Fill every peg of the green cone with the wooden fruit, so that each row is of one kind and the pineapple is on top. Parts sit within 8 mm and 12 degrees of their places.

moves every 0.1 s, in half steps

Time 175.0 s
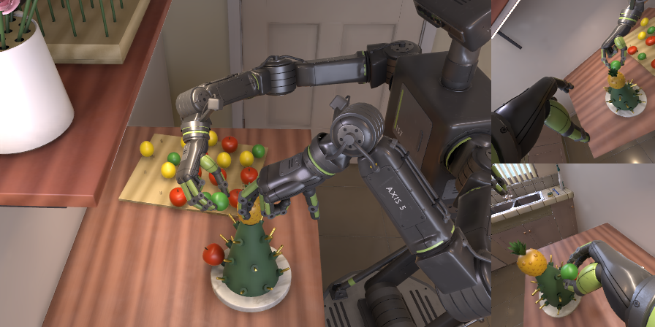C540 R482695452556570457434507425028t515522625i524566625m506564625r490543556l478542551e520677547 L511657407500600500599500488096t515511623i524395624m506395625r490460566l479461560e580658368

hold
hold
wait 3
R505502501
R509508499
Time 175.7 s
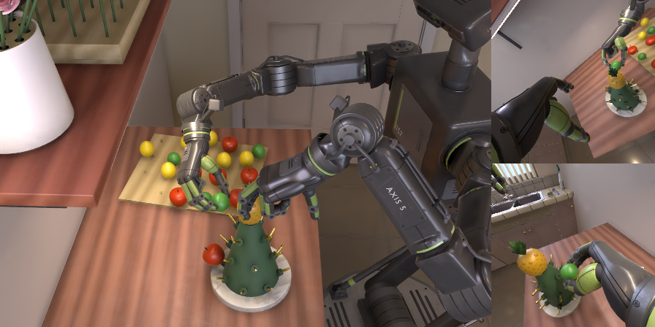C540 R482696452556571457434507425028t515522625i524566625m506564625r490543556l478542551e520678547 L511657407500600500599500488096t515511623i524395624m506395625r490460566l479461560e580658368

R511510498
R511508498
R511508496
R513510494
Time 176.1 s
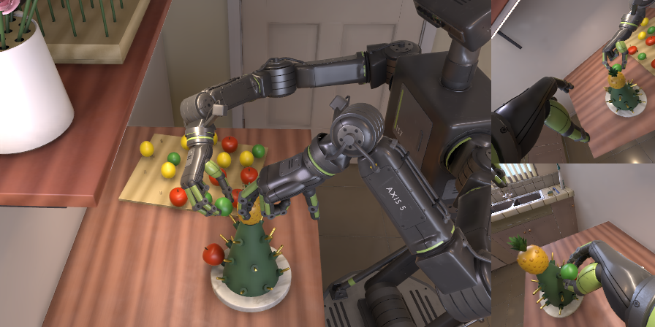C540 R484699451556571457434507425028t515522625i524566625m506564625r490543556l478542551e521680548 L511657407500600500599500488096t515511623i524395624m506395625r490460566l479461560e580658368

R513510494e500502500
R513512494
R513512494
R513510494
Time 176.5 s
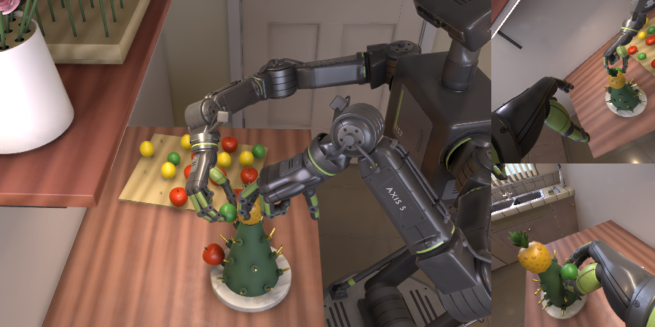C540 R487702449556571457434507425028t516522624i524566626m505564625r490543556l478542551e521681548 L511657407500600500599500488096t515511623i524395624m506395625r490460566l479461560e580658368

R509506499
hold
R502498503
hold
Rt500520495
hold
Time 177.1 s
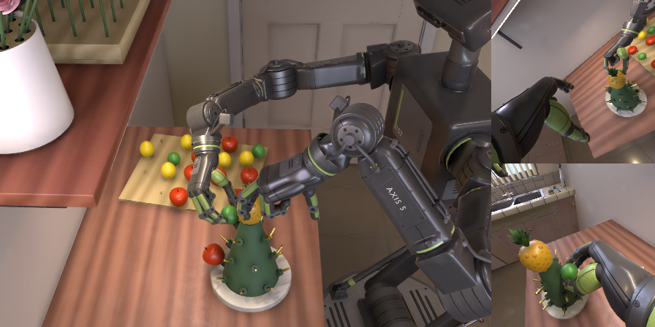C540 R487702448556571457434507425028t516522624i525566626m505564625r490543556l478542551e521681548 L511657407500600500599500488096t515511623i524395624m506395625r490460566l479461560e580658368

hold
Rt500516497i498492498m500492497
R500496504t500506499i499497499m500497499
Rt500499500i500501500m500501500
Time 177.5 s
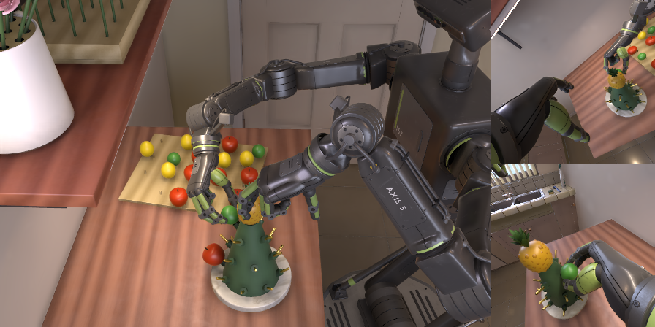C540 R487702449556571457434507425029t516522625i524567626m505565626r490543556l478542551e521681548 L511657407500600500599500488096t515511623i524395624m506395625r490460566l479461560e580658368

R500496504t500497500i500503500m500503500
R499494505t500495500i500505500m500505500
R497490507t500486499i500516499m500518499r500499502l500500502
R490480511t500490500i500514500m500515500r500498506l500499503
